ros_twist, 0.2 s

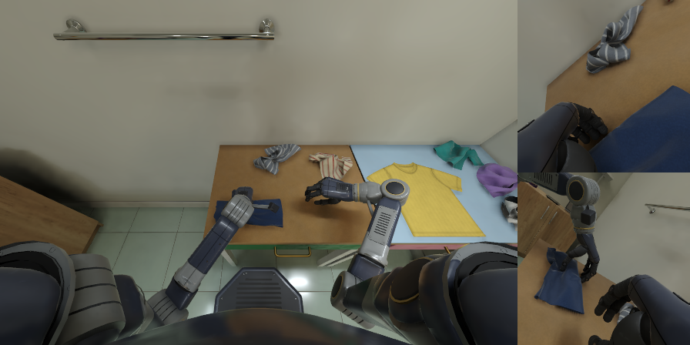R 391 -199 873, 14 43 -89, 27 85 46, 24, tips 15 27 124, 24 67 125, 6 66 125, -10 40 66, -21 39 59. L 402 42 801, 0 0 -100, -100 -1 0, 60, tips 15 -9 124, 21 -84 126, 4 -84 125, -13 -85 121, -27 -86 109. Base. Head 0 54. Camera 105 -1 1447, 58 0 -81, 0 -100 0

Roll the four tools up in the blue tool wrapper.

right_twist: {linear: {x: -0.005, y: 0.010, z: 0.001}, angular: {x: -0.08, y: 0.05, z: -0.17}}
right_gripper: {position: 0.025}
right_thumb: {thumb_x: 0.000, thumb_y: 0.000, thumb_z: 0.000}
right_index: {index_x: 0.000, index_y: 0.000, index_z: 0.000}
right_middle: {middle_x: 0.000, middle_y: 0.000, middle_z: 0.000}
right_ring: {ring_x: 0.000, ring_y: 0.000, ring_z: 0.000}
right_little: {little_x: 0.000, little_y: 0.000, little_z: 0.000}
left_twist: {linear: {x: -0.001, y: -0.003, z: 0.013}, angular: {x: 0.00, y: 0.00, z: 0.00}}
left_gripper: {position: 0.061}
left_thumb: {thumb_x: 0.000, thumb_y: 0.000, thumb_z: 0.000}
left_index: {index_x: 0.000, index_y: 0.000, index_z: 0.000}
left_middle: {middle_x: 0.000, middle_y: 0.000, middle_z: 0.000}
left_ring: {ring_x: 0.000, ring_y: 0.000, ring_z: 0.000}
left_little: {little_x: 0.000, little_y: 0.000, little_z: 0.000}
cmd_vel: {linear: {x: 0.000, y: 0.000}, angular: {z: 0.00}}
head: {pan: 0.00, tilt: 0.00}
